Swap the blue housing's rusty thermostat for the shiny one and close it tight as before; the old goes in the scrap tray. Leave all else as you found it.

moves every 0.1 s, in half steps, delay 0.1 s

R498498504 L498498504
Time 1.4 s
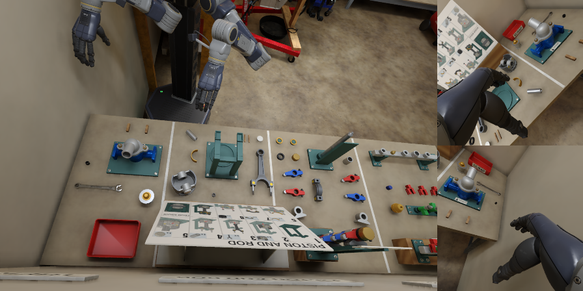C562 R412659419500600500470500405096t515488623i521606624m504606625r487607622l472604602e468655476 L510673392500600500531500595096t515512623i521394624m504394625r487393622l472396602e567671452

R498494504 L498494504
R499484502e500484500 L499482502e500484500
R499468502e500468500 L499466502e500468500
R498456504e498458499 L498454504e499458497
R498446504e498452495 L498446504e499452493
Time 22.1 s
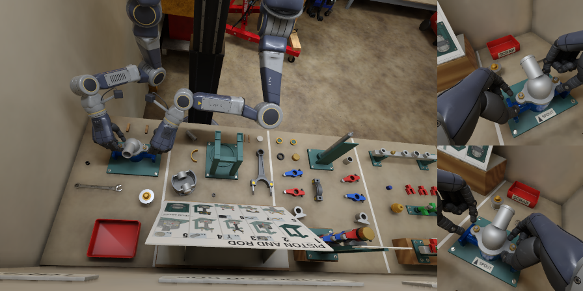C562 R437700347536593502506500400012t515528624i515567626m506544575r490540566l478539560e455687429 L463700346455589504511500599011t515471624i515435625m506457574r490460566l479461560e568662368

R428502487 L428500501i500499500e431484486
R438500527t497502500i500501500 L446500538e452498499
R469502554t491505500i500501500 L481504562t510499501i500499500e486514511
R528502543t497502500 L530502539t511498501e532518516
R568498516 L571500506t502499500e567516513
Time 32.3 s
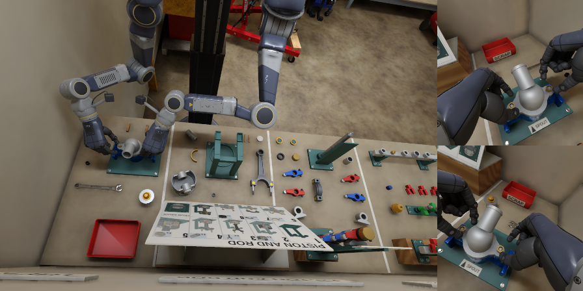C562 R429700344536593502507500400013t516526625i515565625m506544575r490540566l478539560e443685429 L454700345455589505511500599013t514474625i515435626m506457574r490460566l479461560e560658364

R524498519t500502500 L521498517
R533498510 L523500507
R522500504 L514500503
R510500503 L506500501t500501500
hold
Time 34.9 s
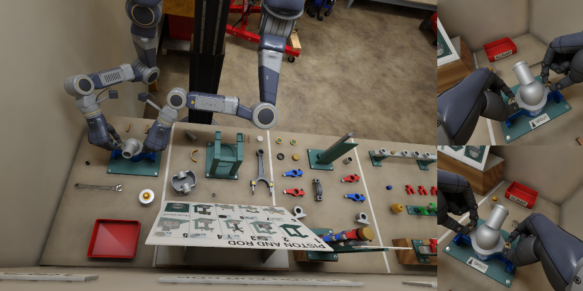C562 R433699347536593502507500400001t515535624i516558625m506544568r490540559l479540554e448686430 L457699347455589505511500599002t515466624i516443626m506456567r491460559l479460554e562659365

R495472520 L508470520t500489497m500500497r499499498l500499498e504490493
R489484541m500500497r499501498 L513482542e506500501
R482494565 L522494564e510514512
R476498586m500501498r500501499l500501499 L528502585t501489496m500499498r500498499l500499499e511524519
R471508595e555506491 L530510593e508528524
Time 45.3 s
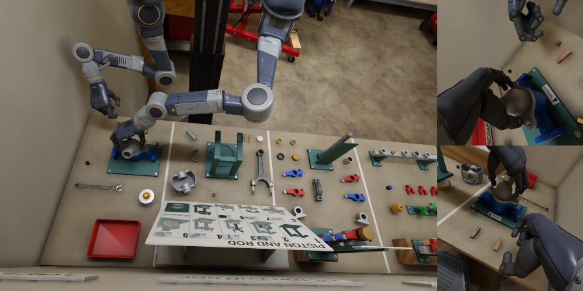C562 R425703386536593502506500400020t517522606i517571607m506543574r490540566l478539559e468686429 L445697347499597474600501498064t515493625i524414626m506414625r490460566l478461559e547627352

Li500504500m500505500
Lt500496500i500505500m500505500
Li500505500m500505500
Lt500496500i500505500m500505500
Lt500496500i500505500m500505500
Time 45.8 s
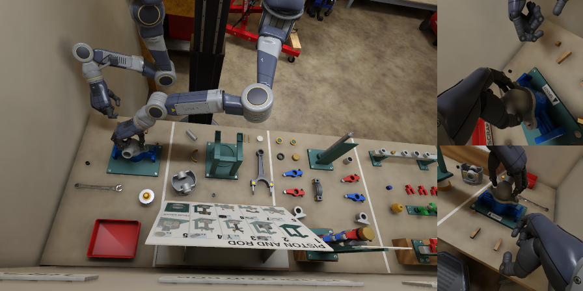C562 R425703386536593502506500400020t517522606i517571607m506543574r490540566l478539559e468686429 L445697347499597474600501498052t515488625i524421626m506421625r490460566l478461559e547627352

Lt500501500i500506500m500505500
Lt500499500i500502500m500501500
Lt501488499i499505499m500504499r500500498l501500499
Lt502476496i498510498m500509497r500500497l501500497
Lt502469493i498514497m499513496
Lt502471493r500500497l501500497
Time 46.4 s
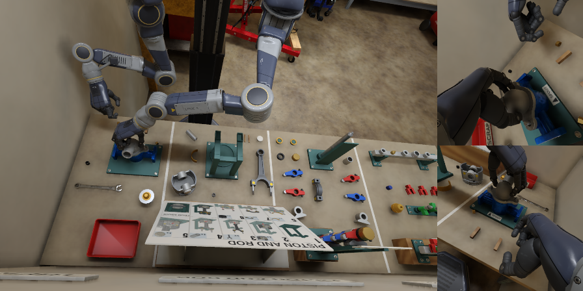C562 R425703386536593502506500400020t517522606i517571607m506543574r490540566l478539559e468686429 L445697347499597474600501498046t515485625i524424626m506425625r490460565l479461558e547627352

L501486503t502470492i499517496m500515495r500500497
L501472503r500500497l500500498
L503462504500500500500t503471493r500500497l500500498
L507458504
L513454506r500499497l500499498e508468493
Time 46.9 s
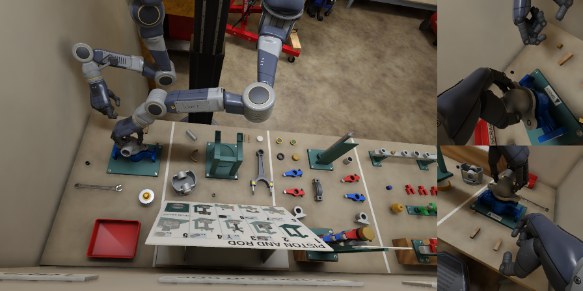C562 R425703386536593502506500400020t517522606i517571607m506543574r490540566l478539559e468686429 L445693347499597474600500497044t515484624i525425625m507426625r490460560l479461554e548625352

L523458511e520470492
L549474522e545484491
L574492532r499499498l500499499e564496491
L592502539e576500495
L600502542501500498500e585502499
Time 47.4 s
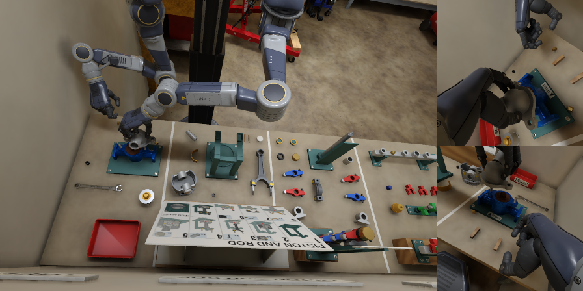C562 R425703386536593502506500400020t517522606i517571607m506543574r490540566l478539559e468686429 L458685353499597474600501497044t515484624i525425625m507426625r490459557l479459552e563620349

L601506543r500498499l500499499e589504506
R502496501 L599514544e588508512
R513484491500502504500 L595526542e586520520
R528470476500502509500 L592540540e584532528
R545458458499502515500 L584556537e577538533
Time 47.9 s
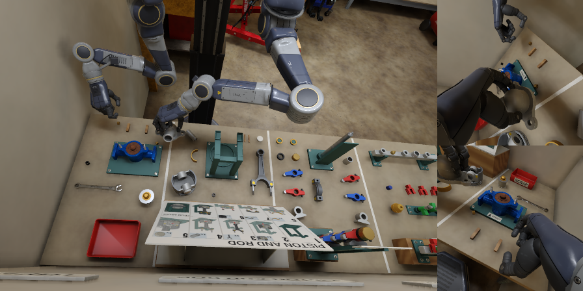C562 R426700385534594502505500400020t517522606i517571607m506543574r490540566l478539559e470686431 L485690363499597474600500498044t515485624i525425625m507426625r490457556l478458551e587625354

R559454440499504520500 L575562532e570542539
R567466431500506522500 L557552525e552534534
R571482428499506524500 L538536518e534522526
R572492426497506525500 L518518509e516510512
R568500429497506525500 L505506504e504500502
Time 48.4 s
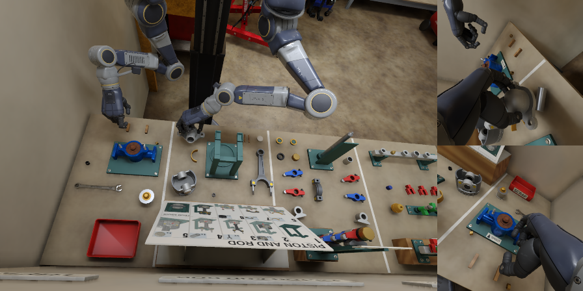C562 R441692368516599502502502400020t517522606i517571607m506543574r490540566l478539559e474684438 L501703370499597474600500498044t516485625i525425625m507426625r490457556l478458551e600633361

R554502444497506521500 Le499496497
R539502461497504514500
R520502481
L499496502
hold
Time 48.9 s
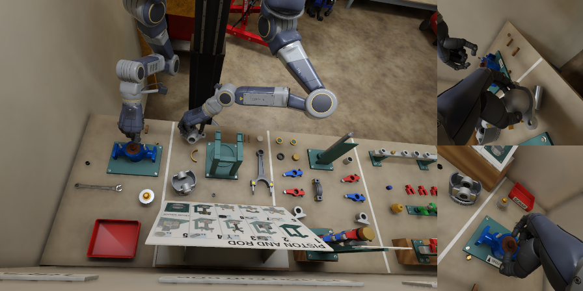C562 R453693355500600500498500400020t517522606i517571607m506543574r490540566l478539559e469685442 L501704370500597475600500497044t516485625i525425625m507426625r490457556l478458551e600634362

hold
hold
hold
R499500502
R496500503 L499500502
hold
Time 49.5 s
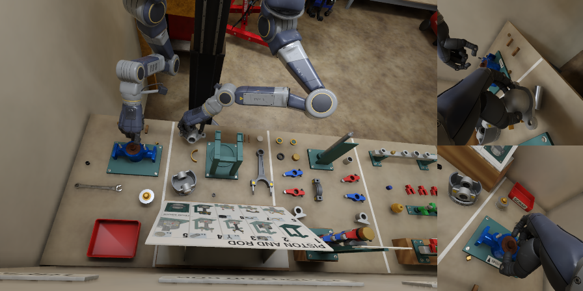C562 R453693355500600500498500400020t517522606i517571607m506543574r490540566l478539559e469685442 L501704370500597474600500498044t516485625i525425625m507426625r490457556l478458551e600633361

hold
hold
R490510493
R480522481
R472532475
R469536472
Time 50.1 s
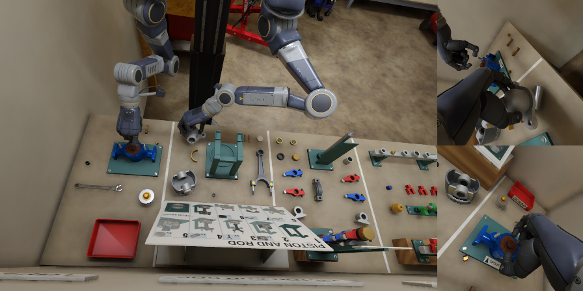C562 R451695353500600500498500400020t517522606i517571607m506543574r490540566l478539559e468685440 L501704370500597474600500498044t516485625i525425625m507426625r490457556l478458551e600634361

R474538476499500502500
R481538484
R492534494
R497528501
R501516503
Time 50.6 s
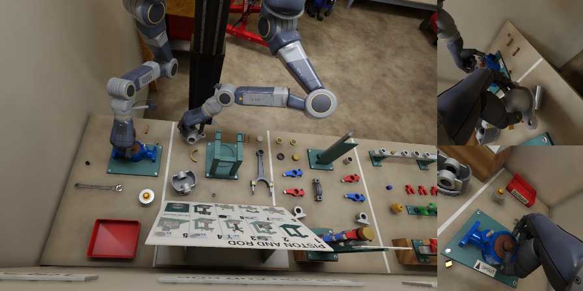C562 R445706347500600500498500400020t517522606i517571607m506543574r490540566l478539559e468685439 L501704370500597474600500498044t516485625i525425625m507426625r490457556l478458551e600634361

hold
hold
hold
Rt500504501i500496501
hold
Rt501504500i501495500
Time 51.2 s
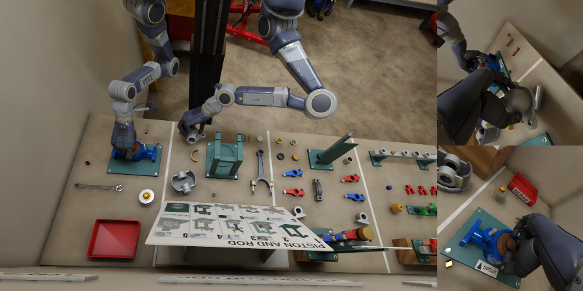C562 R445708347500600500498500400016t517525607i517568608m506543574r490540566l478539559e468685440 L501704370500597475600500498044t516485625i525425625m507426625r490457556l478458551e600634361

Rt501503500i501495500
Ri501495500
Rt500502500i500495500
Rt499498500i500495500
Rt500500499i500499499
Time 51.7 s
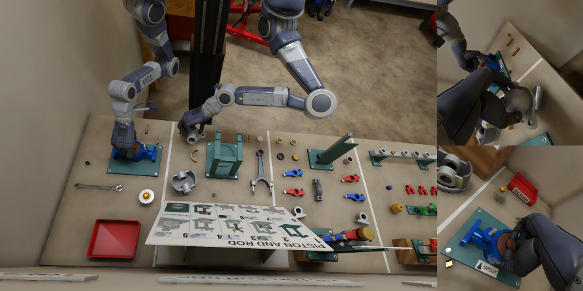C562 R445708347500600500498500400010t517528607i518562608m506543574r490540566l478539559e468685440 L501704370500597474600500498044t516485625i525425625m507426625r490457556l478458551e600634361

Rt500504498i500497498m500500498r500500499l500500499
Rt501508497i501495497m500500497r500500497l501500497
R498488504i501494497m500500497
R500470504t500507498i501492497m500500497r500500497l501501497
R501452503m500500497r500500497l501501497
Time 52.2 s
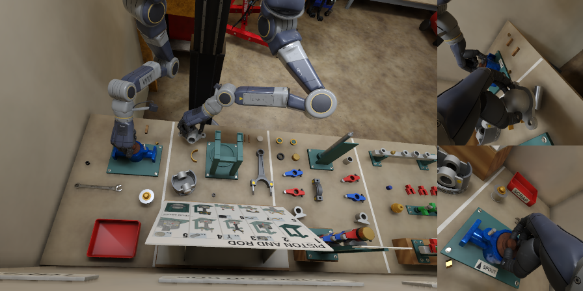C562 R445706347500600500498500400008t518529606i518562608m506543571r490540563l479539557e468685439 L501704370500597474600500498044t516485625i525425625m507426625r490457556l478458551e600634361

R500440500t500507497i502491496m500500497
R500442491m500500497r500500497l500500498
R500456473
R498474445m500500497r500501497l500500498
R495490420
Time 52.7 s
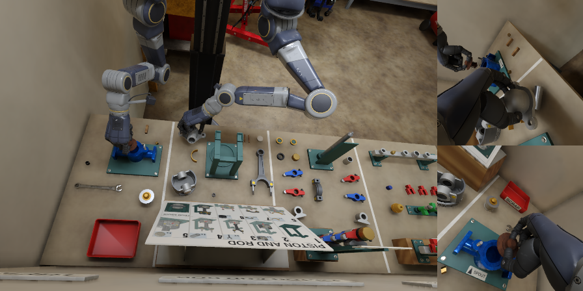C562 R445693342500600500498500400008t518530607i518562608m506543567r490540559l479540553e460687430 L501704370500597474600500498044t516485625i525425625m507426625r490457556l478458551e600634361

R496500404m500500497l500501499
R496502398m500501498r499501498l500501499
R497500396
R497500396
R496502395
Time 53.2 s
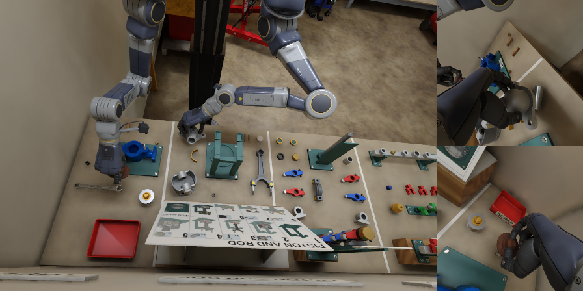C562 R443693312500600501498501400008t518530607i518562608m506544563r490542556l478541551e443681404 L501704370500597474600500498044t516485625i525425625m507426625r490457556l478458551e600634361

R496502395
R496502395
R497502396
R496504398e489442423
R496506400 Li497517497m499514496
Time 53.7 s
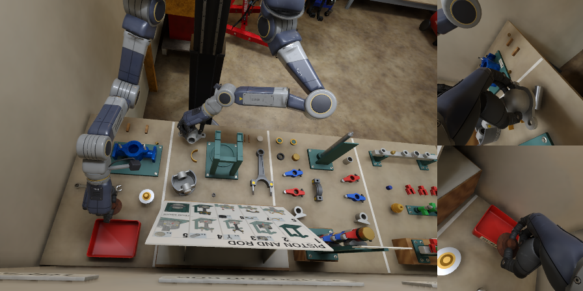C562 R442694285500600501498501400008t518530607i518562608m506544563r490542556l478541551e439671386 L501704370500597474600500498044t516485625i525425625m507426625r490457556l478458551e600634362

R497524414
R499556439
R499578466
R499584488
R499572502
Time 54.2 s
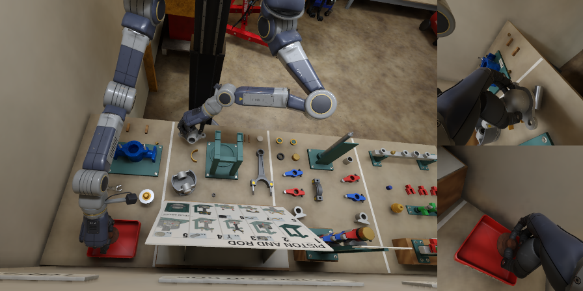C562 R441707267500600501498501400008t518530607i518562608m506544563r490542556l478541551e440658371 L501704370500597474600500498044t516485625i524425626m506426625r490457556l478458551e600634362

R499552506
R500528504
hold
hold
hold
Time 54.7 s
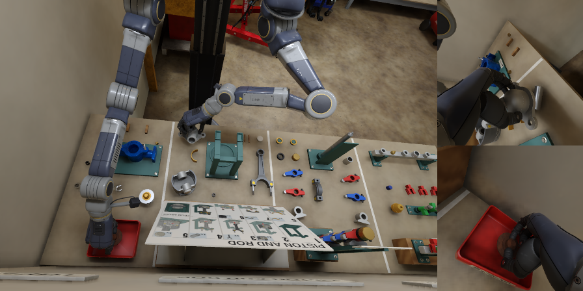C562 R441717267500600500498500400008t518530607i518562608m506544563r490542556l478541551e442659371 L501704370500597475600500498044t516485625i524425626m506426625r490457556l478458551e600634362

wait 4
R503498504t500503499i500495498r500501500
Rt499500500i500499500r500500499
Rt500498500i500501500r500499500
Rt500497500i500503499r500499500
Rt500496501i500504499
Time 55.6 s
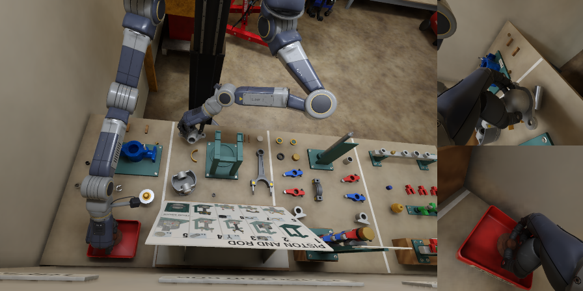C562 R441717267500600500498500400010t517529607i518563609m506544563r490542556l478541551e442659371 L501704370500597474600500498044t516485625i524425626m506426625r490457556l478458551e600634362

Rt499493500i499508500m500499503r500500502l500499502
Rt499495499i499506500m500500506r500499503l501498503
Rt500498499m500499507r500499507l500499505
Rm500500506
Rm500500505l500500502
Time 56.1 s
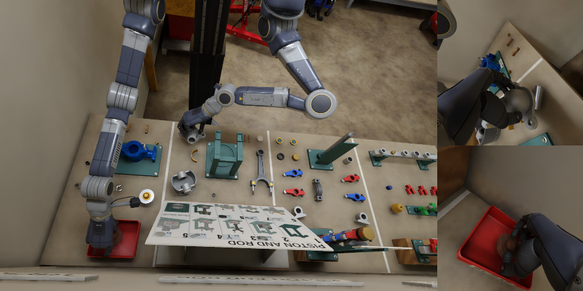C562 R441717267500600500498500400021t517522607i517571608m506544569r490540560l479539554e442659371 L501704370500597475600500498044t516485625i524425626m506426625r490457556l478458551e600634362

R500488504r500500502l501500502
R500470504r500500502
R505458512m500500501r500500502l500500502 Lt501470493i497517496m501514496
R516454526l500500502
R529456545
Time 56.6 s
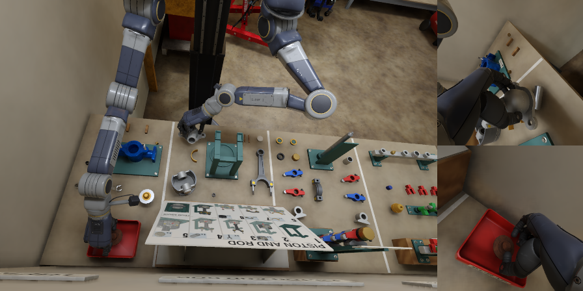C562 R441712268500600500498500400020t517523607i517571608m506544574r490540565l479539558e441660372 L501704370500597475600500498044t516484625i524425626m506426625r490457556l478458551e600634362

R541462562
R548472575
R553484582
R555494583
R553500582e513536555
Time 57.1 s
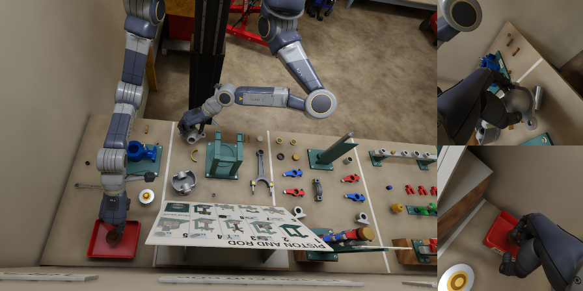C562 R453703285500600499498499400020t517523607i517571608m506544574r490540566l478539560e443673386 L501704370500597475600500497044t515485625i523425626m507426626r490457556l478458551e600634362

R554502580
R554504580
R548504570
R533502552
R519500529
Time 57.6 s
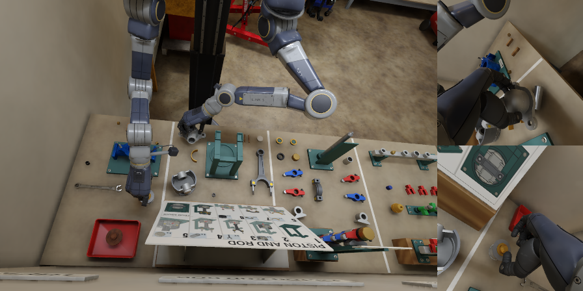C562 R467704306500600499498499400020t517523607i517571608m506544574r490540566l478539560e448682402 L501704370500597475600500497044t515485625i523425626m507426626r490457556l478458551e600634361

R507500512501500498500 L499498502
R503500504
hold
hold
hold
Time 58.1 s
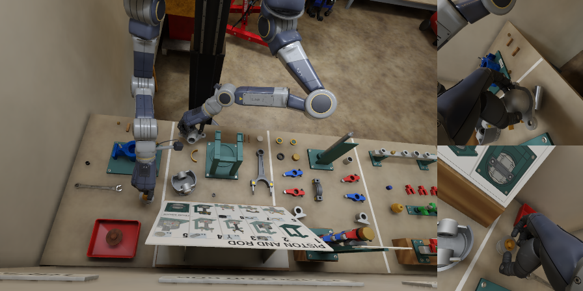C562 R470704309500600500498500400020t517523607i517571608m506544574r490540566l478539560e449683405 L501704370500597475600500498044t515485625i523425626m507426626r490457556l478458551e600634361

R492508494
R481518484
R473524478
R470528474
R477532480
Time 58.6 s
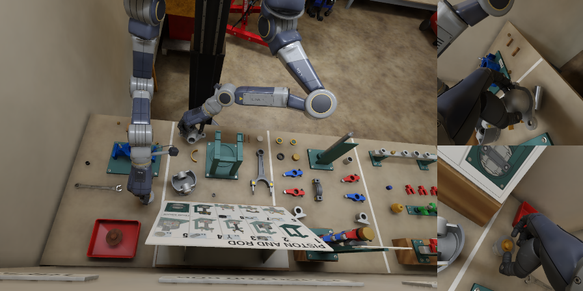C562 R465708305500600500498500400020t517523607i517571608m506544574r490540566l478539560e449682404 L501704370500597475600500498044t515485625i523425626m507426626r490457556l478458551e600634361

R486534488499500502500
R495530497
R499524502
R501512503
hold
